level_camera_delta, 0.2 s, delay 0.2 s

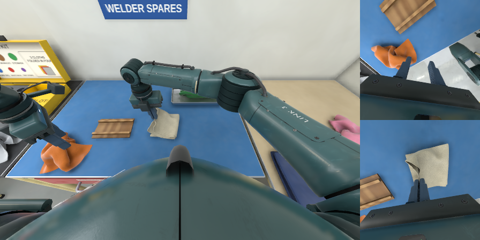R -113 404 342, 13 99 -1, 99 -13 -5, 2. L -357 320 180, 0 100 0, 70 0 -71, 44. Base. Head 0 52. Camera 1278, 0 78 62, 100 0 0

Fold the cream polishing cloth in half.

R497505500500501497498 B500500500
